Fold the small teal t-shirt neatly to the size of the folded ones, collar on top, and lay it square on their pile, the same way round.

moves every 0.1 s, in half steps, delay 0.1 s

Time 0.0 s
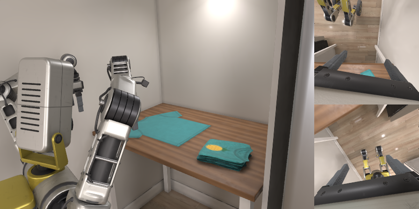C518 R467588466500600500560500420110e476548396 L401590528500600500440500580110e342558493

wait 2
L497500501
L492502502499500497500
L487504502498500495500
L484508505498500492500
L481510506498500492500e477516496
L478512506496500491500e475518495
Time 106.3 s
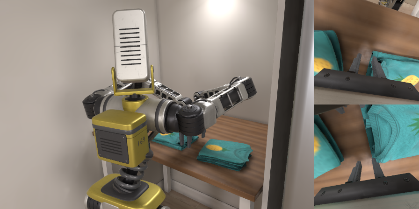C518 R548647560498600500424498565031e583569500 L526647534500600503424498565032e469569571

R501468498499500497503 L503468499497500496500
R502468496496500498500 L501468498
R501478498 L500478500
hold
hold
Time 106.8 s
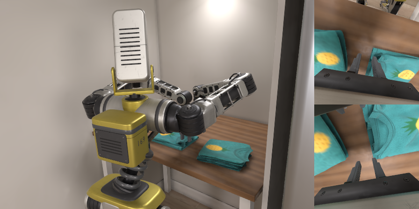C518 R548641559499600499424500565034e583565500 L527641534502600502424500565032e468567571

hold
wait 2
R507498495500486500500 L488498509500514500503
R514494487501470498500 L475494520499528502500
R516492484501464498500 L469492527499534502500
R516492484500466500503 L469492527499534502500
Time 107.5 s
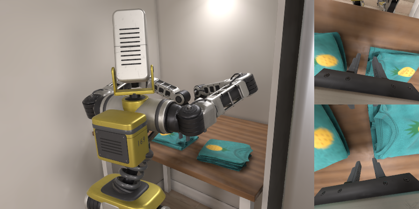C518 R550640558500600499416500554034e585565497 L523640537501600502434500575035e463567574

R516494484500466500500 L471494527499534502500e464494516
R514494483500466500500e512496479 L472494526499536502503
R513492484500466500500e509490480 L473494524500536500500
R510494485500466500500 L475494525500534500500
R508496486500466500500 L474496527499534502500
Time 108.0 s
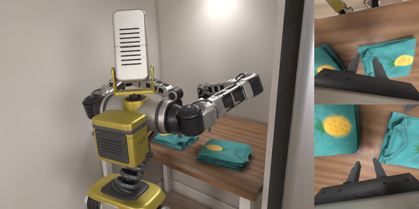C518 R554638553500600500403500524037e588565492 L515638544501600501462500592038e453566579

R508496486500466500503 L475494525499534502500
R505496487500464500500 L475496525499534502500
R505496487500464500500 L475496525501534503503
R502496488500466500500 L476498528502534501500
R501498487500466500500 L478498531500536500500
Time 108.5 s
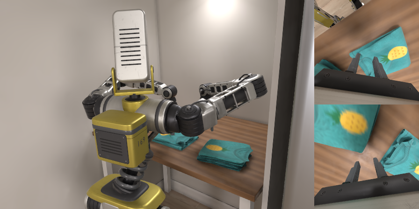C518 R556637549500600500401500488040e590565488 L508637552500600500497500600041e444567582

R497498485500464500500 L481498535500536500500
R494498481500464500503 L482498540500536500500
R491498479500464500500 L483498543500536500500e470500504
R489498478500464500500 L487498545500536500503
R487498477500464500500 L491498545502536501500
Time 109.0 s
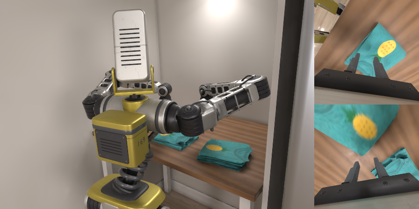C518 R554636545500600500409500458043e592566484 L504636561500600500527500596041e435568583

R487498477500464500500 L494498545502536501500
R487498477500464500500 L497498542500536500500
R486498476500464500500 L501498539500536500500
R485498478500466500500e503496490 L507498533500536500500
R484500480499466502503e501494494 L510500528500536500500
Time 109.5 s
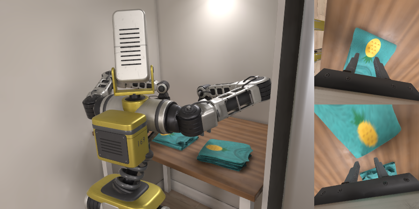C518 R551636538500600501428501430043e593566481 L503636573500600500558500582044e432570584

R483500481497464501500 L515502522500536500500
R481500485498462499500 L520502518500536500503
R476502485500462500500 L524500515502538501500
R472504485500464500504 L526502514503538499500
R470504488500464500500 L530504512501536498500
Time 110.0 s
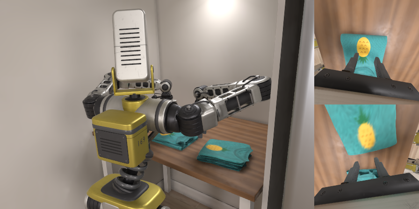C518 R545636534500600500456500410047e593566482 L508636578499600500582500557047e437572584

R468504492500464500500 L530504512500536500500e528498495
R467504493500464500500 L531504510500536500500
R467504493500464500500 L530504507500536500503
R468506496499464502500e486496525 L530506503500538500500
R470506501499464502503 L530504500501538498500
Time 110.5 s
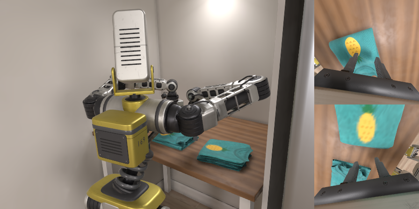C518 R537637531500600500489500401047e590566487 L516637581499600500597501526050e445574582

R472504505500462500500 L526504498501536498500
R476504507500464500500 L521506495500536500500
R478506511502466501500 L520506493500534500500
R479506513502468501500 L520506488502532501500
R478506515502470501500 L518506487501530503500
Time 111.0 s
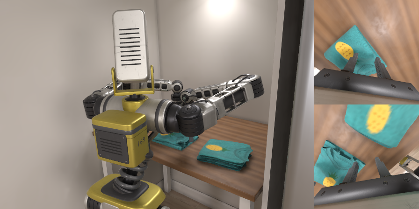C518 R530639533500600500523500403050e587566494 L522639580500600500600500492050e451576581

R478506515504470500500 L519506486501530503500
R477506517504470500500 L519506486501530503500
R476508519502470501500 L520508484502530501500e524498490
R475508520502470501500 L522508485502530501500
R472508521502470501500 L523508483501530503500
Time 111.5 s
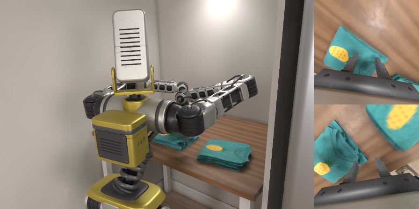C518 R523641538499600502550503413050e583568501 L528641576498600502593503464050e458576578

R472508521504470500500 L522508480501530503500
R473508524504468500500 L524508481502530501500
R473508524502468501500 L525508480502532501500
R474508522502472501500 L524508481499530502500
R483506514502484501500 L514506487499518502500
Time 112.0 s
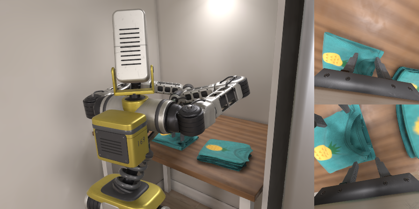C518 R516643544498600504572505431050e578571508 L534643571496600503579505439050e466579575

hold
hold
R500500500500500500500
R500502500 L502502501
R501508498e497494501 L503508499
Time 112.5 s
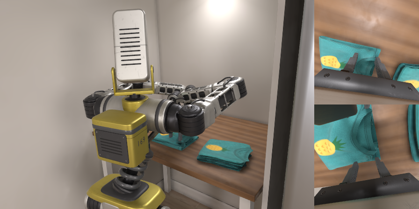C518 R514643545497600505576505435050e577571508 L535643570496600503576505435050e466579574

R502516496e496500503 L503516499
R502518496 L504520500
R502520496 L504518500
R502518496 L503518499
R501516498 L503516499
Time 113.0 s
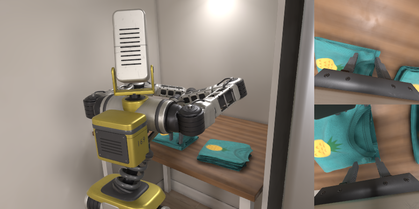C518 R515648544497600505576505435050e577572509 L536649569496600503576505435050e468582574

R501514498 L502516501
R502514501 L502514501
R500514500 L500514500
R500512500 L500512500
R500512500 L500512500
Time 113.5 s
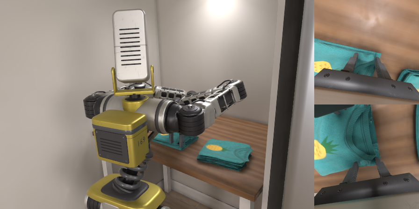C518 R515652544497600505576505435050e577575509 L537652569496600503576505435050e468584573

R500510500 L500510500
R500510500 L500510500
R500510500 L500510500
R500510500 L501510498e501496498
R500508500 L500510500e505498498
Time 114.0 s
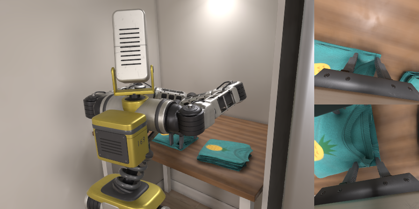C518 R515654544497600505576505435050e577576509 L537654569496600503576505435050e468584573

R500508500 L500510500
hold
hold
hold
R503508499502500501500 L500510500503500504500
R503508499503500504500 L500510500504500505500
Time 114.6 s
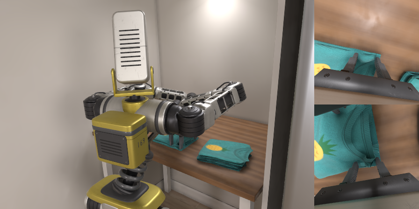C518 R515654544497600506576506435050e577577509 L537654569495600504576506435049e469584573

L500510500504500505500
R500508500501500503496 L500510500504500505497
R500508500503500504500
R500508500503500504496 L497512501503500504495
L496512503
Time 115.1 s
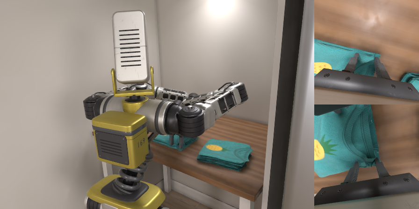C518 R515654544495600508575509435042e578577508 L537654569493600507575510435042e471584572

R498508504499498502495 L495510504501500503495
R498508504501498503500 L493510505
R495508504501500503495 L493510505503500504495
R495508504 L492510507
R495508504501500503495 L492510507501500503495
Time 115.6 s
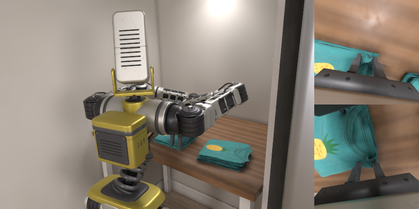C518 R514654545494600508576509435032e578577508 L536654569492599507575511435032e470584572

R495508504 L491510509
R495508504502500501495 L492510507503500504495
R494508506 L492510507
R494508506501500503495 L492510507501500503494
R494508506 L492510510
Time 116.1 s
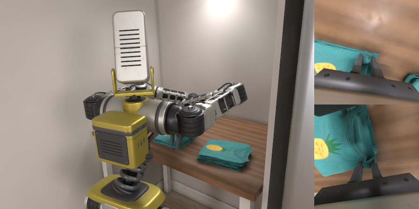C518 R513654546493599509575511435019e578578509 L535654571491599507575512435019e470584572

R495508504501500503494 L493510508502500501495
R495508504 L492510507
R495508504501500503495 L492510507501500503494
R495508504 L493510508
R496510503500500500495 L494510506501500503496
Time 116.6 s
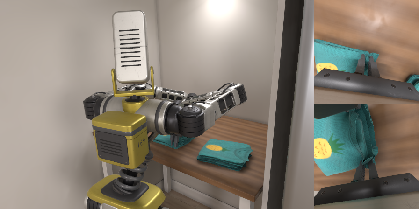C518 R512654547492599510575513435012e578578509 L534654571491599508575512435011e469584573

R495510502500500500500 L493510508
R495508502499500502495 L494510506502500501500
R496508503501500503495 L494510506
hold
R498510499499500502500
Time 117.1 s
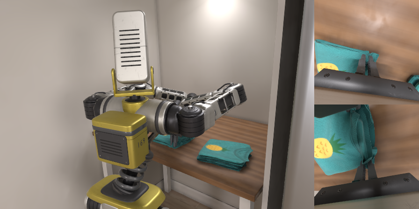C518 R512654547491599511575514435008e577578509 L534654572490599509575513435008e469583573

hold
hold
R498502499499500502500 L495504504503500504500
R498496499501500503500 L498496504
R500490500 L499490502503498504500
R501486498501500503500 L499486502
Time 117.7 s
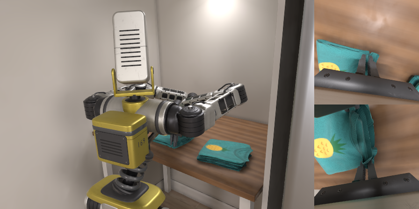C518 R512653547490599512575515436008e578578508 L533653572488599510575515436008e469583572

R501482498501500503500 L500484500504500502500
R501480498503500504500e504484493 L501482498
R501480498 L503480499
R501480498 L503478499
R503478499 L503478499
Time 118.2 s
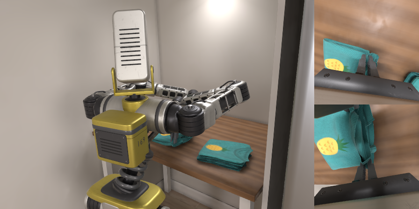C518 R512647547488598513575518436008e580574506 L534647572487599511575517436008e470580572

R504478497 L504476497
R504476497 L502476496
R501476498 L502476496
R501474498 L503476499
R504474497 L503474499
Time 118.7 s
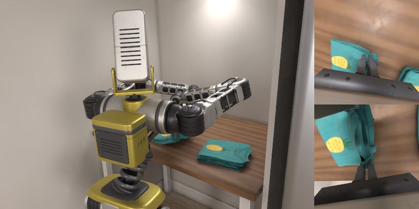C518 R513640546488598513575518436008e581571504 L534640571487599511575517436008e470577572

R504472497 L504472497
R502474496 L504474497
R501484498 L501484498
hold
L500500500
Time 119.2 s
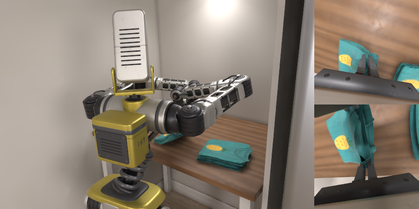C518 R513636546488598513575518436008e581568503 L535636571487599511575517436008e470574571

hold
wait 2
R501486498498500499500 L501486498
R504472497498498499500 L504474497498498499500e502482496
R505468496499498497500 L505468496
R506470494499498497500 L505468496499498497500
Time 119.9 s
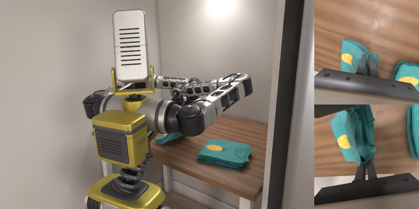C518 R514631545489599512575516436008e581566502 L535631570488599510576516436008e470571571

R508470493498498499500 L505470496
R508470493498498499500 L506470497498498499500
R509470491498498499500 L508470493498496499500
R509472491498498499500 L507472492
R510472490499498497500 L508474493499498497500
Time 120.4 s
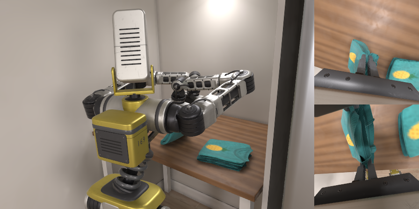C518 R516623543490599510577515438008e583562499 L537623569489599509577514438008e471568569

R512474491497498496500 L508474493499498497500
R512474491496498498500 L508474493498498499500
R512474491498498499500 L509474491498498499500
R513476489499496497500 L512476491499496497500
R515476485498494499500 L510476490499494497500
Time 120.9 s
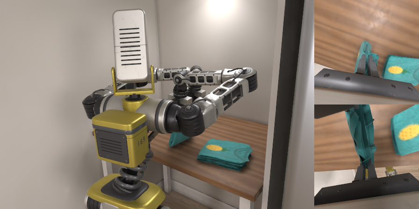C518 R519616540492599509579512440008e584559495 L540616567491599507579512440008e473565567

R518474485498494499500e509486475 L511474488498494499500e510482485
R521474482498496499500 L515474485498494499500
R522476480499496497500 L518474485
R522476480499494497500 L517476486499496497500
R522478480498494499500 L515478485499494497500
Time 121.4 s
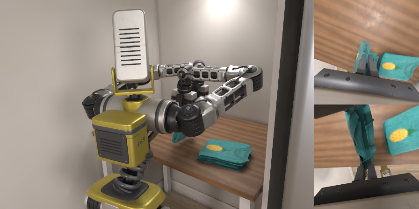C518 R526609535493599507582510444008e587557488 L544609563492600506582510444008e476562563

R520480481498494499500 L515482485498494499500
R519484483499494497500 L515484485498494499500
R518488485499494497500 L514488487499494497500
R515492485498496499500 L512490491501496498500
R514494487498498499500 L512494491500498500500
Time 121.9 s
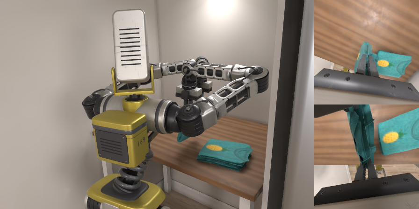C518 R530605531494600506585509448008e590557482 L548605559493600505585509448007e480561559

R512496491500496500500 L510496490500498500500
R508496493 L507496492500498500500
R505498496 L505498496500498500500
hold
hold
